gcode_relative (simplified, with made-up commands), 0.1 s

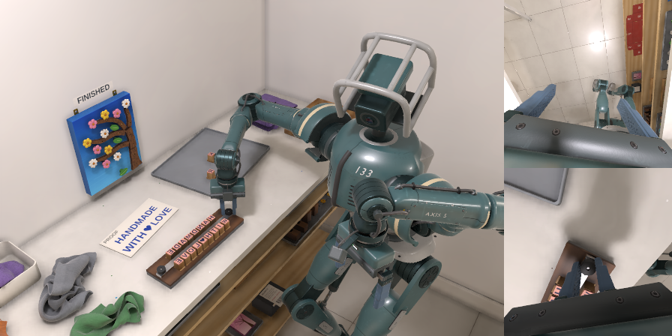R 344 -311 842, 0 0 -100, -90 43 -1, 25. L 369 348 1164, 0 0 -100, 0 -100 0, 110. Base. Camera 866 832 1927, -38 -71 -59, -88 48 -1

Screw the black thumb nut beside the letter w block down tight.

T1 G91 G1 X0.0 Y0.0 Z0.0 A0.0 B0.0 C0.0 S14.2
